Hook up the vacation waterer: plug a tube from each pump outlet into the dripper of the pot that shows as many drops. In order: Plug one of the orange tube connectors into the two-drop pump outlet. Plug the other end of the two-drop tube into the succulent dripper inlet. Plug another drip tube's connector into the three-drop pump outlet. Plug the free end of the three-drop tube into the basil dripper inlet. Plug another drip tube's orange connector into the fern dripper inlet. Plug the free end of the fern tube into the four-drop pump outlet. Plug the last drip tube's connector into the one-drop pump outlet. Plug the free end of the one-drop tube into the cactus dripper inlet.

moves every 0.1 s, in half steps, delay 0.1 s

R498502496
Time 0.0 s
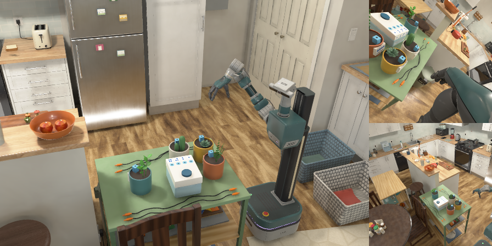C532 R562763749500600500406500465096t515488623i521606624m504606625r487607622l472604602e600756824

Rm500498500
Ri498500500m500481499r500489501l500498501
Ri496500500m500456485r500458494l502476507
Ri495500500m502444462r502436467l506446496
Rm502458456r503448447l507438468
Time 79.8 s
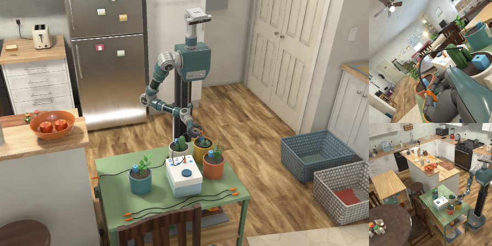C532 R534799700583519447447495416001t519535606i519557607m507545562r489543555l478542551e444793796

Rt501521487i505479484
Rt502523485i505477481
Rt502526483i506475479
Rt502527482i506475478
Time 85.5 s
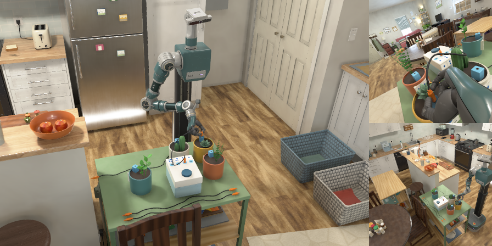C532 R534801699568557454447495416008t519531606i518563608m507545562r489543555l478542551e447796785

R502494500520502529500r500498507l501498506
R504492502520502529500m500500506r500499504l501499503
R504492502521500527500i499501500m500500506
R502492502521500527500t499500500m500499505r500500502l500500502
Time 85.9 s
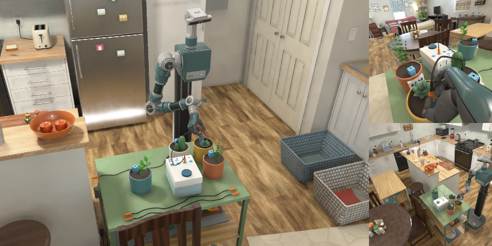C532 R534800700551579466447497415008t518531606i518563608m507544570r490541562l478540556e458799774

R502492502521500527500
R502492502521500527500r500500502
R502492502520500529500r500500502l501500502e560500459
R502492500520502529500m500500501e568498470
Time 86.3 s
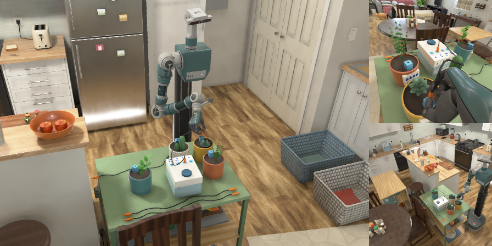C532 R533799700534592479448500415008t517531606i518564608m507543574r490541564l478539558e471800765

R504490502519502525500r500500502e567498480
R504494502511500515500r500499501e541498490
R500498502504500506500
hold
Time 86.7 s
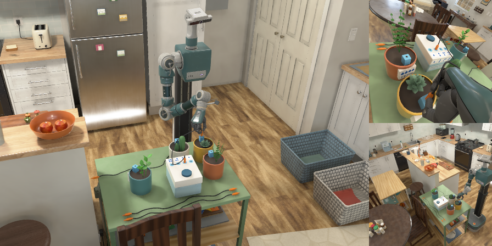C532 R533798700520597489447501415008t517531606i518564608m507543574r490541566l479539559e480799762

hold
hold
Rt500502500i500497500
Rt500505500i501495500
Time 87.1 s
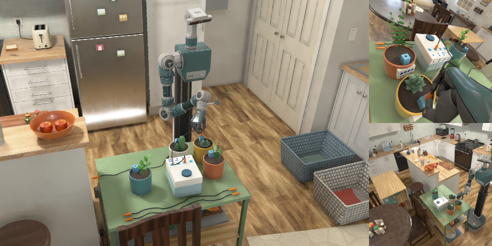C532 R533798700519598489447501415008t517531606i518564608m507543574r490540566l479539559e480799762

R502500504
Ri501495500
Ri500495500
Rt500501500i500495500
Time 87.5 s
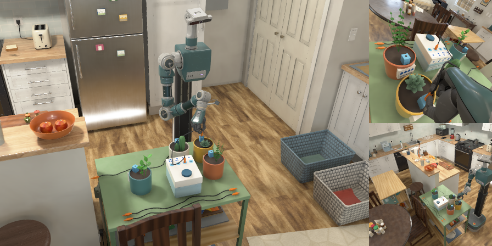C532 R533798701519598489447501415000t517535606i519558608m507543574r490540566l479539559e480799762

Rt500501500i500499500
R502500502t500502500i500501500
R502504502t501502499i501496498m499500499
R502510502t501509495i502489494m500500497r500501498l500500498
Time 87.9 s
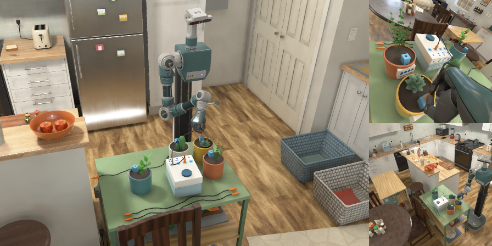C532 R533798700519598489447501415000t518537606i519557608m507543574r490540566l479539559e480799762

R502514504t502515490i504483489r500500497
R502520504t502517489i504482488m500500497l501500497
R502524502t502517490m500500497r500500497
R502526502m500500497r500500497l501501498
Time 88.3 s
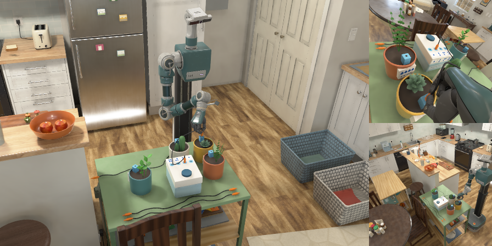C532 R533799700520597488447500415000t518536605i519556607m506544571r490540563l479539556e479799763

R502528504m500500497l501501498
R502530504i504482490m500500497r500500497l500500498
R502530502m500500497l500500498
R502532502
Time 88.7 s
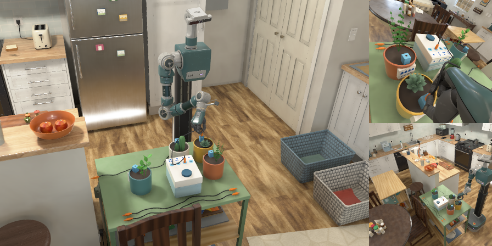C532 R533800701520597488447500415000t519536604i519555606m507544567r490540560l479540554e478800764

R504528502m500500497r500501497l500501498
R504530504
R504532508
R503534510m500501498r500501499l500501499
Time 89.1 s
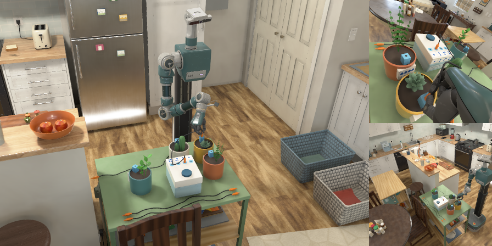C532 R533800699520597487446500416000t519536604i519556606m507544564r490541557l478541552e478800764

hold
hold
Rr500502499
R501534514
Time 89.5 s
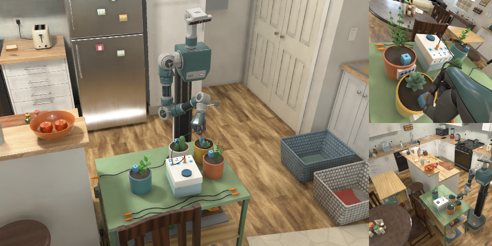C532 R533800699520597487447500416000t519536604i519556605m507545562r490542556l478542551e478800764

hold
R499534514
R499534514
hold
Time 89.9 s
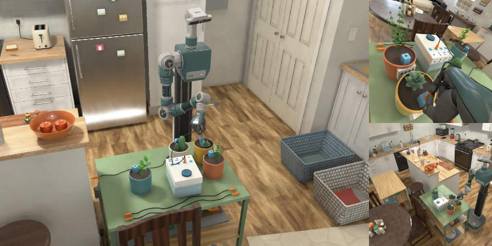C532 R533800700520597487447500415000t519536604i519556605m507545562r490543556l478542551e478800764

hold
R499536512
hold
R501538510
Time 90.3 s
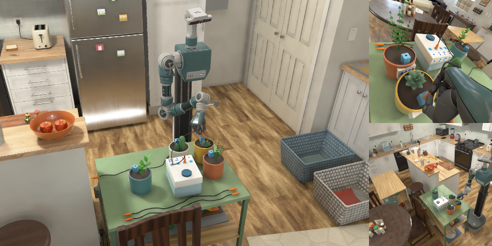C532 R533800700520597487447500415000t520536604i519556605m507545562r490543556l478542551e478800764

hold
hold
hold
R500536508
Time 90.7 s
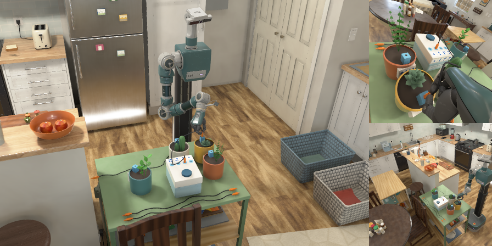C532 R533800701521597487447500415000t520536603i519556605m507545562r490543556l478542551e478800765

hold
hold
hold
R502536506
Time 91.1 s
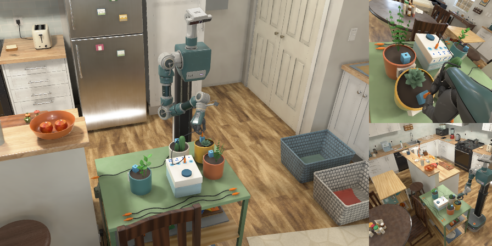C532 R532800701521597487447500415000t520536603i519556604m507545562r490543556l478542551e477800765

R502526504t500516493i503484494m500500501r499500500
R504504502t499508498i501493499m500499505r500498504l500499501
R504490498t498497503i499505502m500499506r500496506l501498506e524500505
R504488500t498492502i499510502m500499510r500498509l501498507e525500513
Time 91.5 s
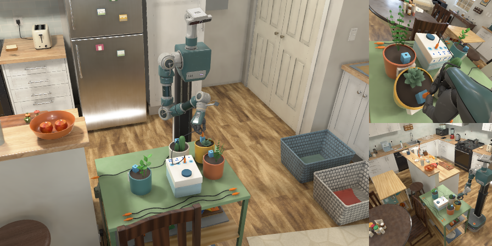C532 R533800700519597489447501415000t520537605i519555607m507544565r490542558l478541552e478800764

R504484506t498489503i498512502e523500515
R498478506t499493501i499507501l500499504e523500511
R498468504t499498500r500500502l500500502
R498460504l500500501e527496491
